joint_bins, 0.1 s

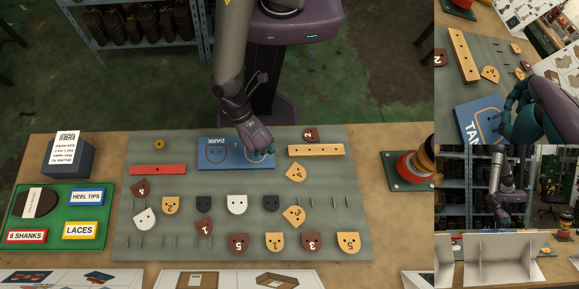R joints 30 43 2 119 -91 -37 29, 457 -72 930, 6 5 -100, 77 64 8, 0, tips 18 37 105, 20 54 108, 7 45 65, -10 41 58, -22 41 52. Torso joints 788. Base. Camera 743 -155 1634, -39 -6 -92, 0 100 -7

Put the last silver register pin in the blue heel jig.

130 131 129 129 135 127 118 0 128 128 128 128 128 128 128 128 128 128 128 128 128 128 128 128 128 128 128
